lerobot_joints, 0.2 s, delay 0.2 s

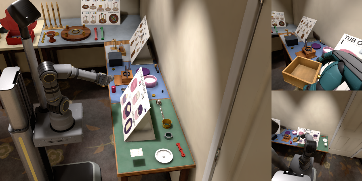R joints -61 -16 -47 135 52 39 -44, 340 204 221, -32 51 -79, 85 53 0, 52, tips 12 8 104, 20 72 105, 5 72 105. Torso joints 486. Base. Camera 321 -1242 1275, 12 78 -62, 99 -15 0
{"j1.pos": -60.5, "j2.pos": -16.4, "j3.pos": -47.1, "j4.pos": 135.0, "j5.pos": 51.9, "j6.pos": 39.5, "j7.pos": -44.2, "grip.pos": 64, "thumb_x.pos": 12.0, "thumb_y.pos": 7.6, "thumb_z.pos": 104.4, "index_x.pos": 19.9, "index_y.pos": 71.9, "index_z.pos": 105.3, "middle_x.pos": 5.3, "middle_y.pos": 72.3, "middle_z.pos": 105.0, "t1.pos": 486.3, "forward.pos": 0.0, "left.pos": 0.0, "turn_left.pos": 0.0}

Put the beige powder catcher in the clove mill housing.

{"j1.pos": -60.5, "j2.pos": -16.4, "j3.pos": -47.1, "j4.pos": 134.9, "j5.pos": 51.9, "j6.pos": 39.5, "j7.pos": -44.2, "grip.pos": 46, "thumb_x.pos": 13.9, "thumb_y.pos": 38.6, "thumb_z.pos": 97.4, "index_x.pos": 18.9, "index_y.pos": 56.7, "index_z.pos": 103.6, "middle_x.pos": 4.5, "middle_y.pos": 55.9, "middle_z.pos": 101.4, "t1.pos": 486.3, "forward.pos": -29.1, "left.pos": 113.8, "turn_left.pos": 0.1}
